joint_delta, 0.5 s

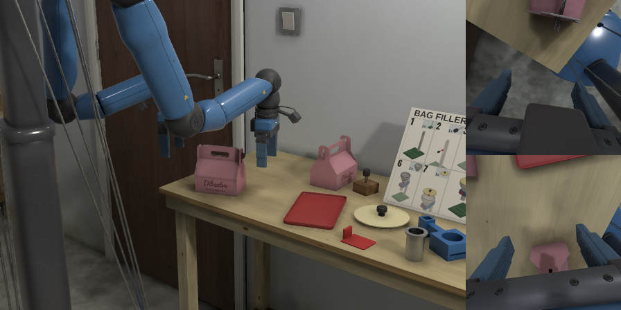R joints -14 18 86 0 -104 -114, 529 -101 116, 0 1 -100, -78 -62 0, 94. L joints -17 -12 121 0 -109 -34, 342 134 116, 0 0 -100, -78 -62 0, 94. Torso joints 749. Base. Camera -476 -1521 702, 50 80 -32, 85 -53 -1

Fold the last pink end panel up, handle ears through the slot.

done
